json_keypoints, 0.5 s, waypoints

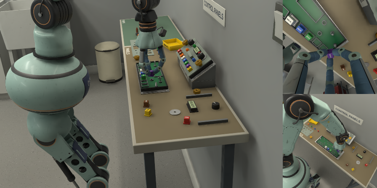R 327 -200 76, 0 -1 -100, 31 -95 1, 15, tips 0 -15 146, 13 8 145, -14 8 146. Base. Camera 231 -1361 542, 4 90 -43, 99 -8 -7
{"arm": {"points": [326.9, -198.9, 196.1, 322.0, -183.2, 75.9, 332.8, -216.2, 76.2], "thumb": [0.0, -15.1, 146.0], "index": [13.5, 7.5, 145.5], "middle": [-13.5, 7.9, 145.8]}, "base": [0.0, 0.0, 0.000]}

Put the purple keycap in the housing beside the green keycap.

{"arm": {"points": [301.5, -160.2, 166.2, 295.1, -153.2, 46.1, 309.2, -168.2, 46.2], "thumb": [0.0, -7.6, 142.8], "index": [5.4, 2.5, 141.5], "middle": [-4.9, 1.7, 140.8]}, "base": [-0.1, -0.3, 0.000]}
